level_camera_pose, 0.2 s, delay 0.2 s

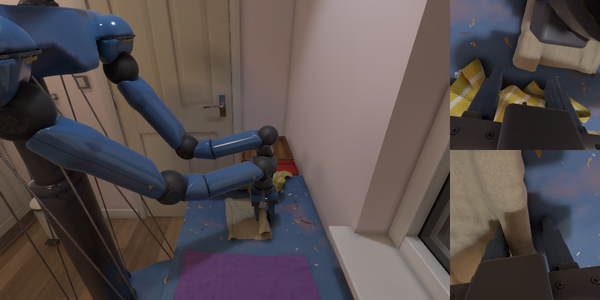R 119 668 671, 5 100 1, 100 -5 3, 44. L 118 603 783, -10 99 0, -99 -10 -3, 57. Base. Camera 1504, -2 48 87, 100 5 0
R530667418505600501600495503044 L529651446490599500401490497057 B500500500

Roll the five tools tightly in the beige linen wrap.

R529667418505600500600495503038 L530651446
